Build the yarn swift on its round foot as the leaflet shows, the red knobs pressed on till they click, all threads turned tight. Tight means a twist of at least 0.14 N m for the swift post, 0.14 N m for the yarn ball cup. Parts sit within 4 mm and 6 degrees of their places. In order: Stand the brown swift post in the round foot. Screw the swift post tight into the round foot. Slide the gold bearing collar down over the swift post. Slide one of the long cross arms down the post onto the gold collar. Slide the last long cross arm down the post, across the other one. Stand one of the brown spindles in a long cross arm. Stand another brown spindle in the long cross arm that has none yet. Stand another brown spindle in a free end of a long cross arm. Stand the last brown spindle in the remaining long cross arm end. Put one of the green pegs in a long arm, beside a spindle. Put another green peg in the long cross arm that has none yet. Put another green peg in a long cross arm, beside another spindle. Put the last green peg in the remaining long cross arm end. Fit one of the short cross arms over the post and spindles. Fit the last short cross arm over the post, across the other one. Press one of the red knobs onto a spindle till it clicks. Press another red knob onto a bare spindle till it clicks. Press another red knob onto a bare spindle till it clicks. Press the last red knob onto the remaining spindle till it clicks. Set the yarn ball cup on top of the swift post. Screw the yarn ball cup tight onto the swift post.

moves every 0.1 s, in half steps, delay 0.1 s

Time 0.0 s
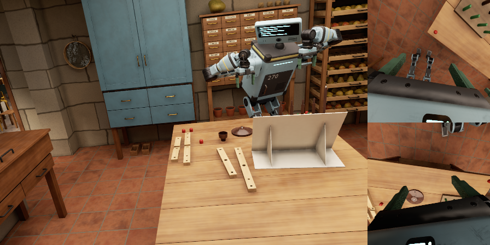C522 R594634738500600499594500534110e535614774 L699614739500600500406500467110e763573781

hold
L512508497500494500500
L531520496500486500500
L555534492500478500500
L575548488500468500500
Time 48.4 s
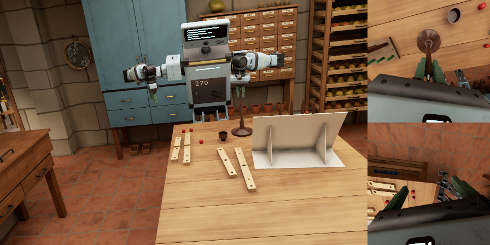C522 R433640721500600500467500595110e385602780 L573634674500600499411500545025e640590712

hold
L502496500
L500474500
L500450500500498500504
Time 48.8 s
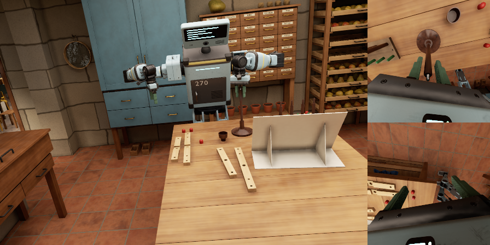C522 R433640721500600500467500595110e385602780 L573633674500600499411500546032e640590712

L500430500502496500500e492464502
L502426500504488500529e488456502
L506438496510464498500e486448504
Re500498498 L510458494516436496540e484454504
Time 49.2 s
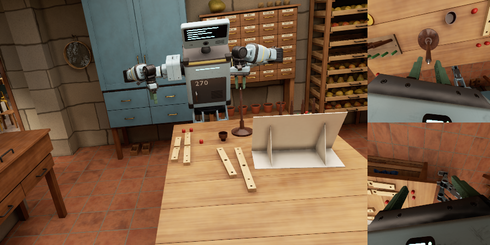C522 R432640721500600500467500595110e385602780 L573619674500600502408499538032e638583713

L514472490518418496540e484454506
L514482488522410495536e486468504
L514484486522406497500e490478502
L516492482522406497500
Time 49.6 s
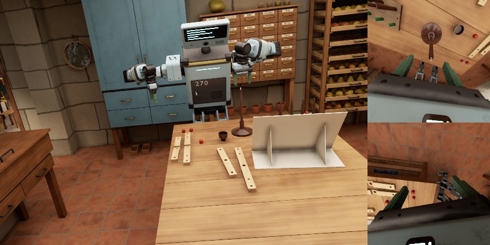C522 R432640721500600500467500595110e385603780 L576613672498599516403502477081e634574714

L515498476520406500500
L515506472520404502500
L517510468516404504500
L519516464514404502500e522506511
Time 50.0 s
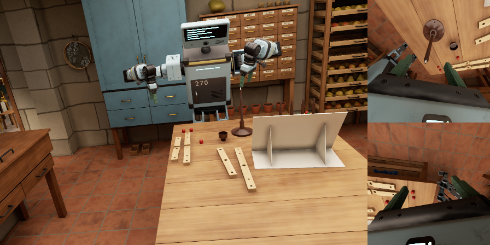C522 R432640721500600500467500595110e385602780 L579613666482595524442510419082e635574714

L523522457512404502500e524506513
L527526453510406502500e528512515
L531536449508404498500e528522511
L535540445504404496500e524512511
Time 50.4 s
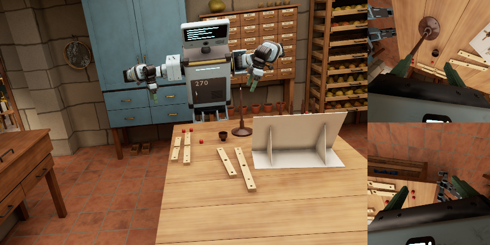C522 R432640721500600500467500595110e385602780 L584618657467593513510517402082e640576716

L539546445502408494500
L545550445500408490500
L549556443500410486500
L555558443498412482500
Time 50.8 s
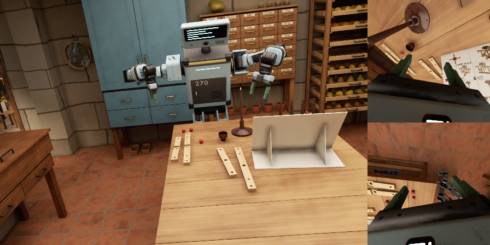C522 R433640721500600500467500595110e385602780 L593628645471595492572516432082e644578718

L559562445493416478500
L563562450491420476500e478494485
L565564456491422474500
L569564460489424472500
